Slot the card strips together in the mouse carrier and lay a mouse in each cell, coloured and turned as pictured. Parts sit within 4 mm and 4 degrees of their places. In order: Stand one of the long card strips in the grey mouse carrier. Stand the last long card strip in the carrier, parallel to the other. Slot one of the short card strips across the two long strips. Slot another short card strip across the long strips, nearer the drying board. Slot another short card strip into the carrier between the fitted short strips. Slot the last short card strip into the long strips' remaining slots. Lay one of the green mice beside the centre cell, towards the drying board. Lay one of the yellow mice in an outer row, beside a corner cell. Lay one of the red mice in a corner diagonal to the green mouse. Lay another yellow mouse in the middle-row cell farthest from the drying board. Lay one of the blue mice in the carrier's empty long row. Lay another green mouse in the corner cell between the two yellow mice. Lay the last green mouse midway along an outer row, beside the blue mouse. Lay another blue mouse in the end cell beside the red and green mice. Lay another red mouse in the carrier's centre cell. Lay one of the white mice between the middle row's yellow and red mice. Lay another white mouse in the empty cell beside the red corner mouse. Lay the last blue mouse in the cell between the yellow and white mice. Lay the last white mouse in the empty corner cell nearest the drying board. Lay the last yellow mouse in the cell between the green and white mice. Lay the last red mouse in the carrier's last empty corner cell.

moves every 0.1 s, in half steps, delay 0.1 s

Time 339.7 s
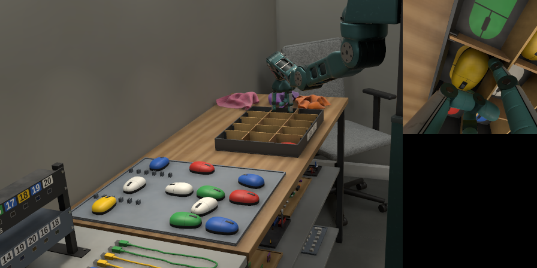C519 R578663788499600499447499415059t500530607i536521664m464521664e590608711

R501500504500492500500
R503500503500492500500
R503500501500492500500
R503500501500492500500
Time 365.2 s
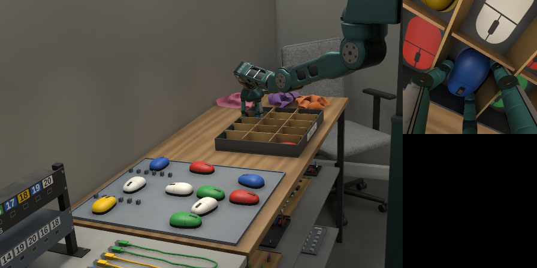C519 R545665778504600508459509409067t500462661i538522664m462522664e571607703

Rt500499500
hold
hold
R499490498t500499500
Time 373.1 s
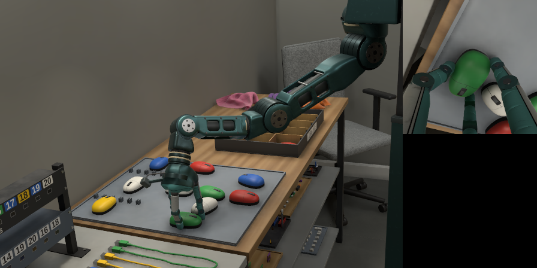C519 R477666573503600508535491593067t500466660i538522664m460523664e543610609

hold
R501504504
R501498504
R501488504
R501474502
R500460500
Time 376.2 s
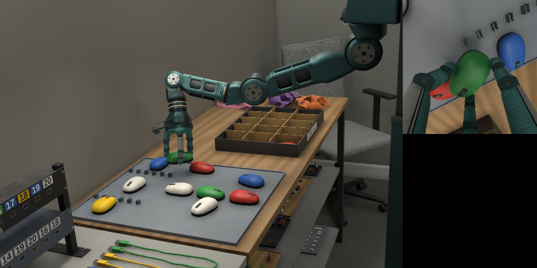C519 R470655667490598519481480596067t500467660i538522664m459524664e536602655

R499498645534434514500
R504494637537430509500
R512490629537426503500
R522488615534422493500
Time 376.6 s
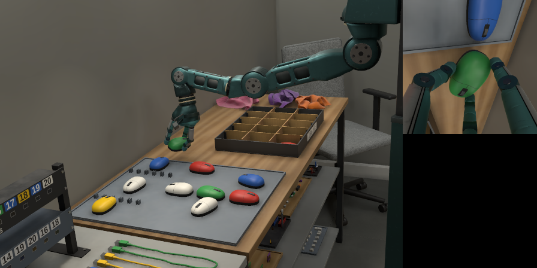C519 R470654698468589531441455567067t500467660i538522664m459524664e539599666

R534486605529422486500
R550484595524424477500
R564484587517426469500
R578484580512428460500
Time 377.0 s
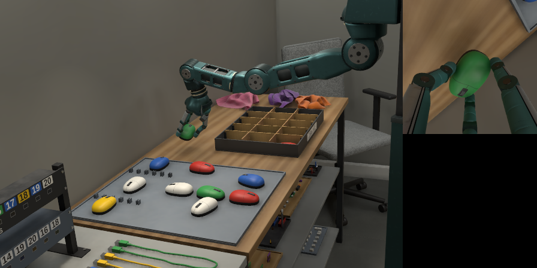C519 R479651721462588527411457515067t500467660i538522664m459524664e543599675

R594486577508430453500
R610490574503434451500
R620494573499438452500
R628498572495446458500
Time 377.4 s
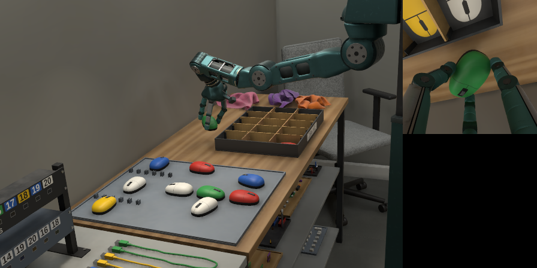C519 R506649740486598514409493460067t500467660i538522664m459524664e550600685

R633500568494452462500
R637500565493458471500
R637502561493462479500
R641502558495466485500
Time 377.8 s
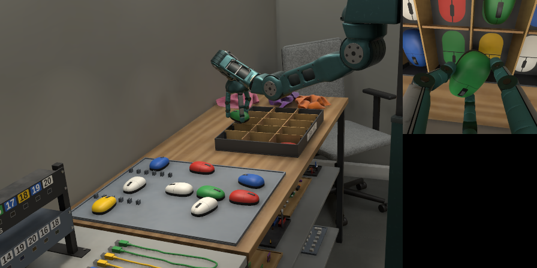C519 R532649753503600507424507435067t500467660i538522664m459524664e559609691

R642504555496468489500
R644504554496472493500
R645504552497474497500
R644504550497476499500
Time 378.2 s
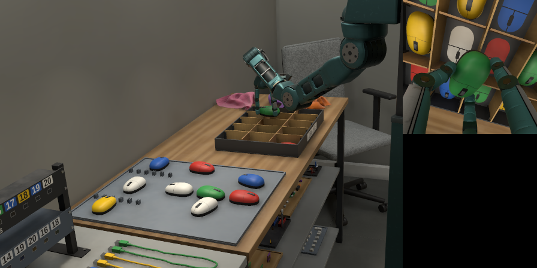C519 R563650765509599505441510420067t500467660i538522664m459524664e576622696

R641504545499478498500
R626504539500482500500
R603502532500488500500
R577502523499492498500
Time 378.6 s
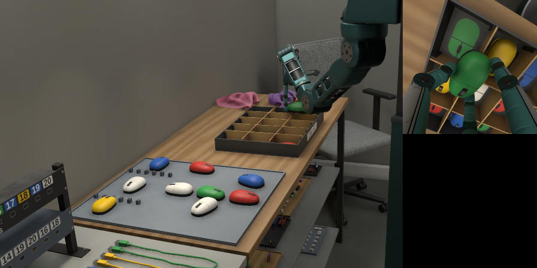C519 R595651775508600506455509411067t500467660i538522664m459524664e598628701

R553502514
R525500507500498500500
R507500502
hold
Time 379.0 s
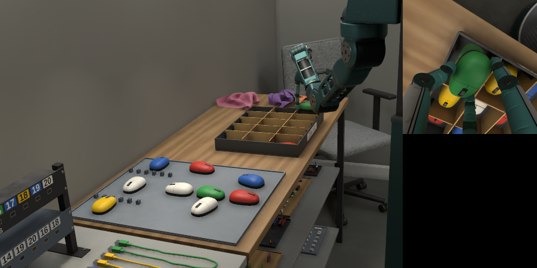C519 R602651777508600505457508410067t500467660i538522664m459524664e602628702

R500498500502500499500
hold
hold
R498506501498500501500
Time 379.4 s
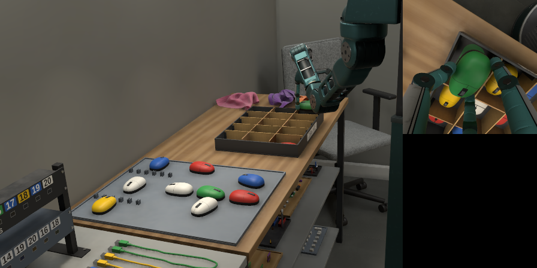C519 R602651777508599506457509410067t500467660i538522664m459524664e602628701

R496514501t500505499m505497500
R496526501
R498538501
R500542500
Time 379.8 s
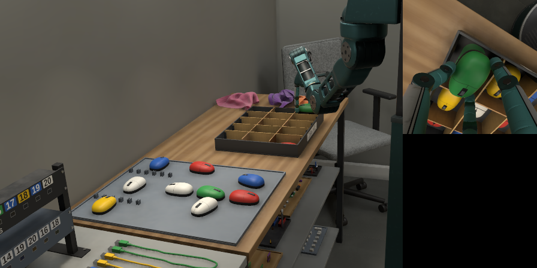C519 R602655777508600505457508410067t500466660i538522664m459524664e602629701

R502540499
R502534499
R500524500
R499516498
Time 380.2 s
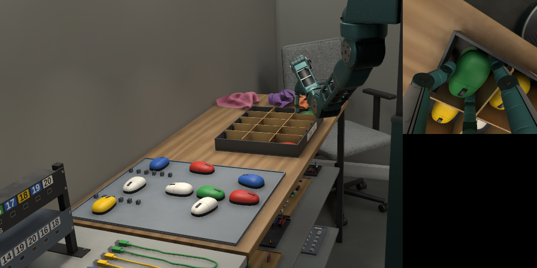C519 R602663777508600505457508410067t500466660i538522664m459524664e602632698

R500510500
R500504500
hold
R500500500
hold
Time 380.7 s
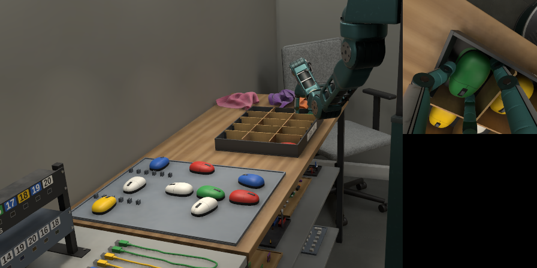C519 R602665777508600506457508410067t500466660i538522664m459524664e602633698

Rt500499500
hold
Rt500499500
Rt500499500
Rt500499500i497498500
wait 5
R500500500m503498500
R499498498
R499496498
R499494498t500499500m502499500
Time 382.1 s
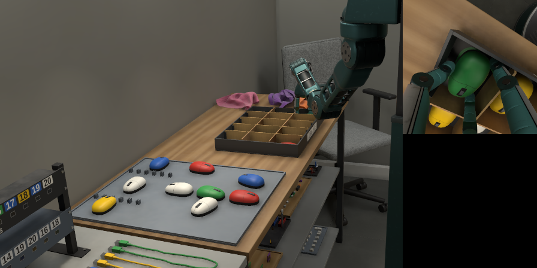C519 R602665777508600506457509410067t500464660i537521664m460523664e602633697

R499492498i499499500
R500488500499500498500t500499500i500499500
R500484500m501499500
R498478501
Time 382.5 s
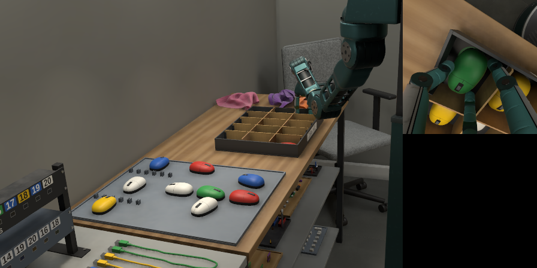C519 R602664777508599505457509410065t500463660i535520664m461522664e602632698

R500470500
R500462500t500499500
R500462500
R500468500
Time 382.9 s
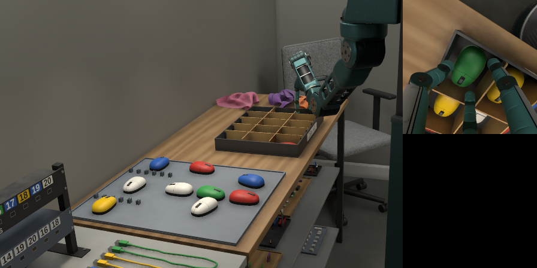C519 R602657777509599505457509410065t500462660i535520664m462522664e602630700

R499482498
Rt500499500
R500500500
hold
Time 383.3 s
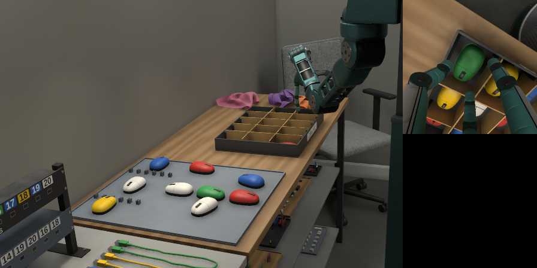C519 R602653777509599505457509410066t500461660i535520664m462522664e601629701

R497500499t500493497
R481494494501500502500t500493497
R458490486t500493497
R432492478501502502500t500495496
R408494469501506504500t500499496
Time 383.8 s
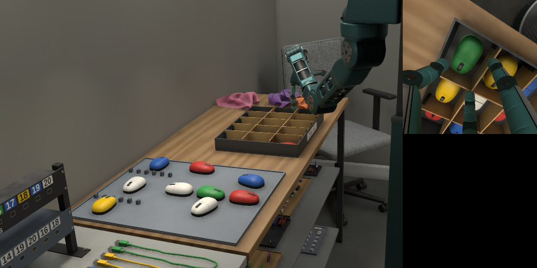C519 R593651774507600506457508410071t500453656i535520664m462522664e597629700

R383498458503512510500t500502496
R364500449504520518500t500503498
R358500445505530528500
R356498446507540535500
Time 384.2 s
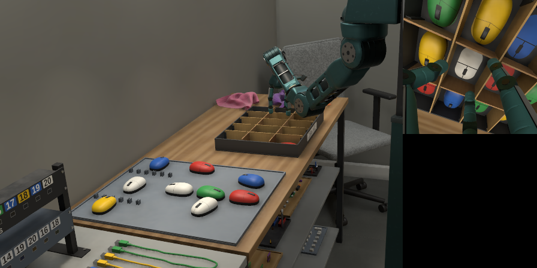C519 R565651764496600509443505418070t500455652i535520664m462522664e584629694

R358498449508548544500
R359498453506556551500
R367496459503560556500
R373496463500560559500
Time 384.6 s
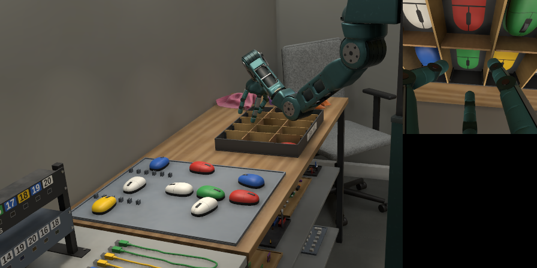C519 R537651755470593520419487442070t500455652i535520664m462522664e576628689

R384494466498560559500
R394494465494560561500
R406492463492560559500
R418492459487560557500
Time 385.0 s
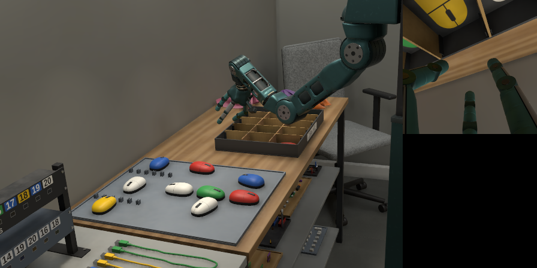C519 R511649747445575538416448481070t500455652i535520664m462522664e569629683

R426490454480562555500
R433490450475564552500
R444494444469564546500
R454500437463564541500
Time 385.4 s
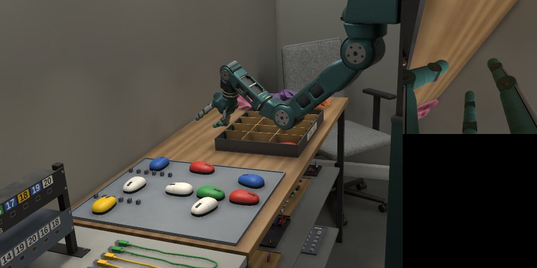C519 R495647737441559555445421526070t500455652i535520664m462522664e565631676

R462504428459564534500
R470510421455564529500
R479512414450564522500
R486514404447564517500
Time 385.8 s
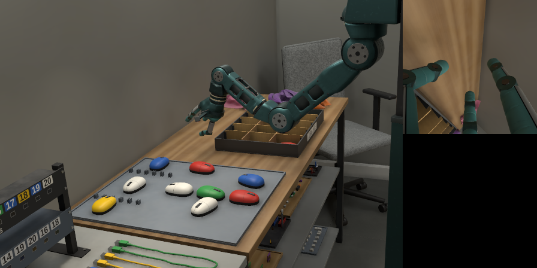C519 R488648721455565561488427568070t500455652i535520664m462522664e561631669

R495516392446562507500
R500518382443562499500
R506518370444558495500
R511518360447554492500
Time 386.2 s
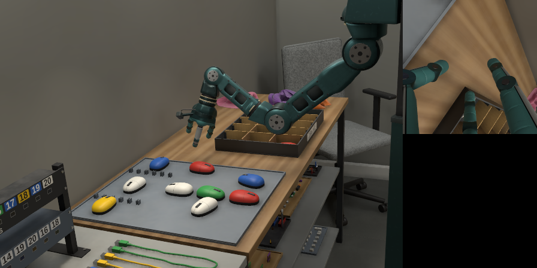C519 R487652696478586546528461588070t500455652i535520664m462522664e557630663

R514514355455546489500
R515508350462538487500
R514504348470528486500
R512498349476520485500
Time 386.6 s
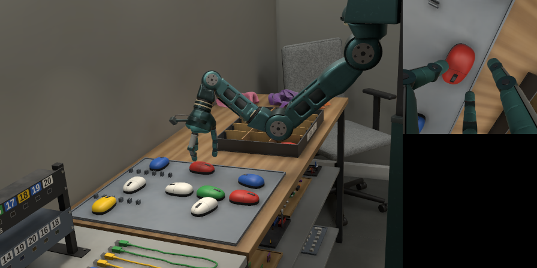C519 R490655662496598521553484583070t500455652i535520664m462522664e555632653

R514490348483510487500
R515486352487504492500
R517490370492498494500
R516496394495494497500
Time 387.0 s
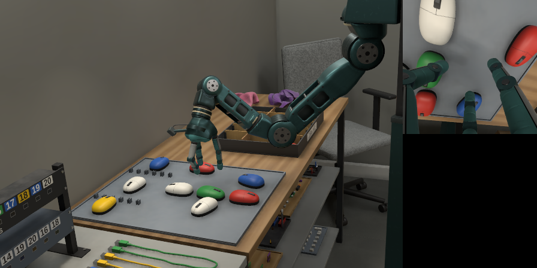C519 R493653630505599509558489581070t500455652i535520664m462522664e554633639

R511506425
R509518451498496501500
R505528477
R500532494
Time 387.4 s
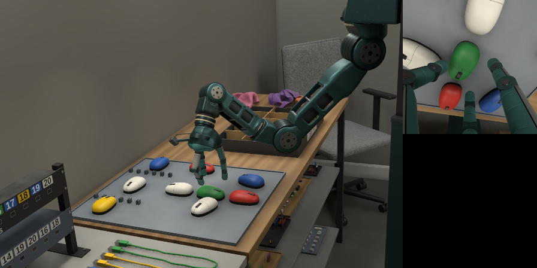C519 R496656614506600508555490583070t500455652i535520664m462522664e555634631

R500520500
hold
hold
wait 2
R499508503
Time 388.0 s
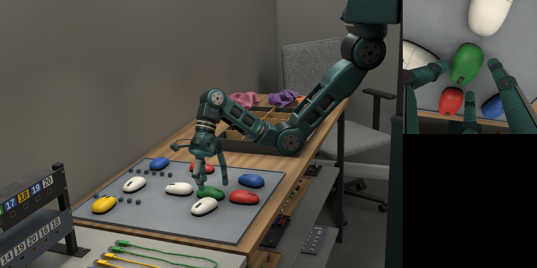C519 R496659614506600508555490583070t500455652i535520664m462522664e557636630

R499518503
R499526503
R500530500
R500528500
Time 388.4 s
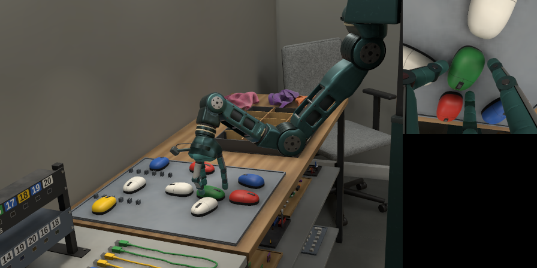C519 R495664615506600508555490583070t500455652i535520664m462522664e559638631

R500520500
R500510500
hold
hold
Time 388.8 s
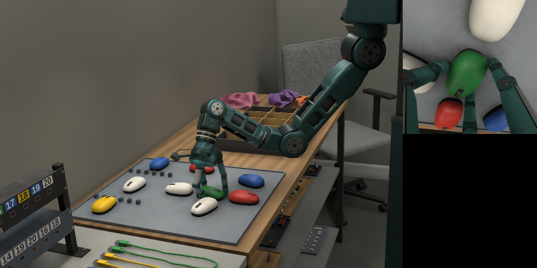C519 R495667615506600508555490583070t500455652i535520664m462522664e560638631

hold
Rt500512501
Rt500507504
Rt500507504
Rt500508503
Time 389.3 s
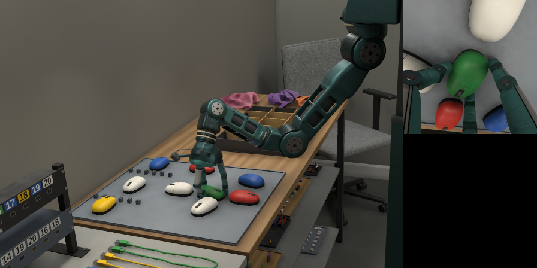C519 R495667614505600508555491583067t500461655i536521664m462522664e560638631

Rt500508502i499500500
Rt500509502
Rt500512501
Rt500512500i498499500m503499500
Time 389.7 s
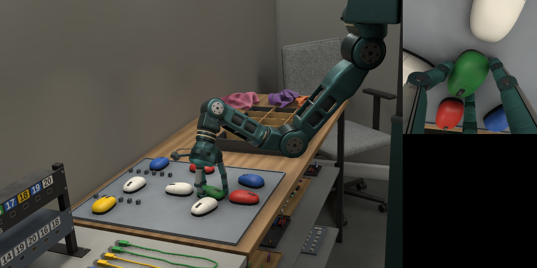C519 R495666614505600507555491583067t500464660i537521664m460523664e560638631

Ri496498500m504498500
hold
hold
R503498503
R503488503
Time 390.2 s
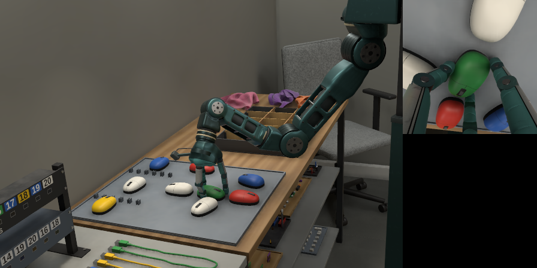C519 R495666614505600507555491583067t500465660i538522664m460523664e560638631

R501474502502500499500
R498462501t500508499m506496500
R499458498i495497500m507496500
R502462499
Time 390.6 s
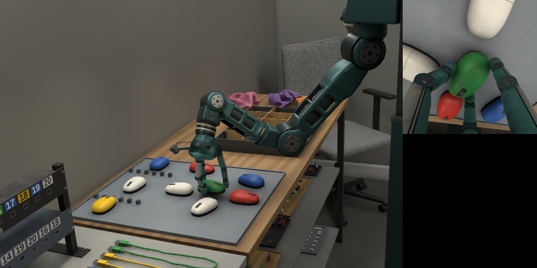C519 R495659615505600508555490583067t500467660i538522664m459524664e557636631

R500476500
hold
hold
R500488500
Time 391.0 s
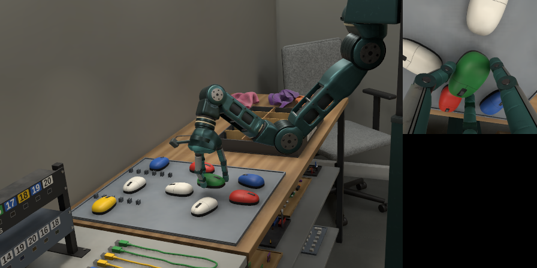C519 R495656615505600508554490583067t500467661i538522664m459524664e556635630

R499476503
R494472519
R488476540497498499500
R478482568497494497500
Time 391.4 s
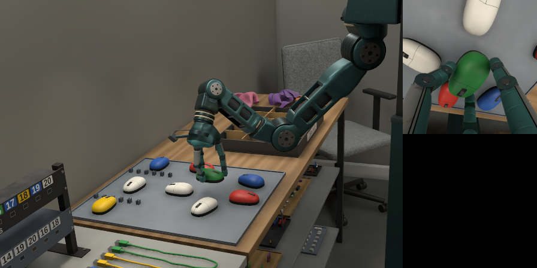C519 R495652617505600508554490583067t500466661i538522664m459524664e554633631

R468488595497490497500
R460496622497482499500
R454502643497476499500
R451506653501468502500
